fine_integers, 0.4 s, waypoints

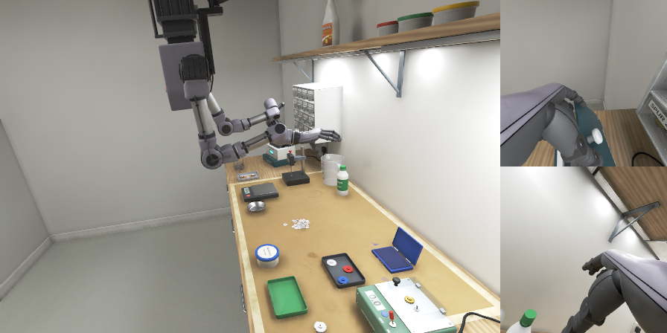R 573 -204 1172, 68 -17 -71, 64 -33 69, 96, tips 15 -12 123, 26 105 124, 5 106 125, -16 106 122, -40 102 103. L 531 451 1132, 47 5 -88, 26 -96 8, 57, tips 15 2 125, 25 -95 126, 5 -43 74, -11 -40 66, -27 -38 59. Base. Camera 55 -1304 1545, 13 93 -35, 98 -18 -10
57330,-20430,117212,20799,13542,6912,9600,1501,-1206,12306,2592,10545,12443,500,10635,12531,-1610,10621,12173,-3973,10204,10318,53074,45083,113202,30064,4251,7604,5679,1498,240,12452,2492,-9528,12567,500,-4350,7408,-1131,-4009,6581,-2706,-3765,5913,0,0,0

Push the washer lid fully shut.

57337,-20415,117191,20886,13569,6867,9600,1499,-1201,12307,2591,10539,12445,500,10631,12533,-1610,10615,12175,-3972,10200,10320,48219,44235,108815,30143,4286,7648,5621,1508,191,12489,2534,-9543,12591,500,-4346,7379,-1150,-4012,6528,-2727,-3738,5900,-7,-34,-1
